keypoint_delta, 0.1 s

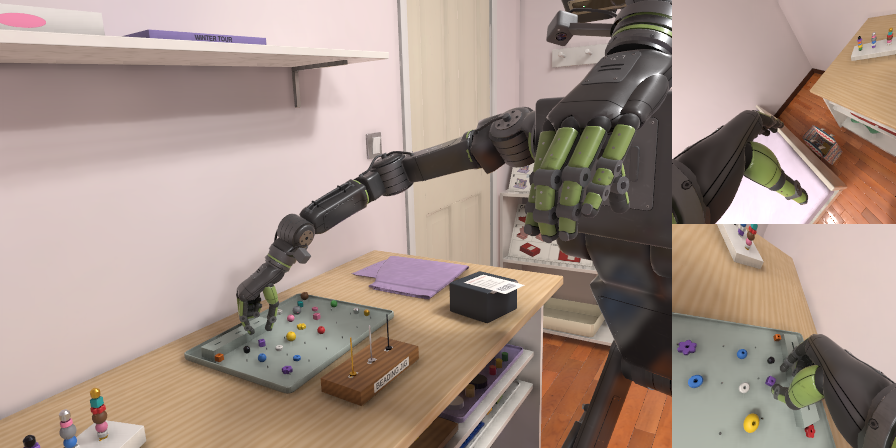R -198 459 1061, 0 100 0, -94 0 -35, 11, tips 15 28 124, 15 65 125, 7 43 74, -10 40 66, -21 39 59. L 213 108 459, 0 100 0, 85 0 53, 96, tips 15 12 123, 21 -106 124, 4 -106 125, -13 -107 122, -28 -104 102. Base. Camera 511, -2 22 97, 100 7 0

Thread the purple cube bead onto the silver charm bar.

R501516500503499503496499497t500501500i500500500m500500500r500500500l500500500 L500500500500500501500500501 B500500500
